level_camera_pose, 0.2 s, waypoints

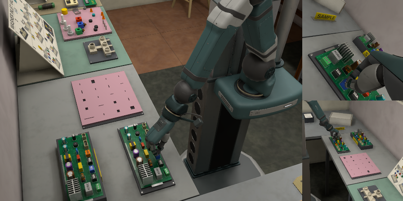R 18 864 695, -1 100 0, -84 -1 -54, 0, tips 15 42 124, 16 53 126, 7 44 64. Base. Camera 909, 0 67 74, 100 0 0
R504716424499600500416499446000t500500500i500500500m500500500 B500500500

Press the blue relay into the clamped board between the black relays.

R504715424500600500415500447000t501513495i502487495m500501498 B500500499
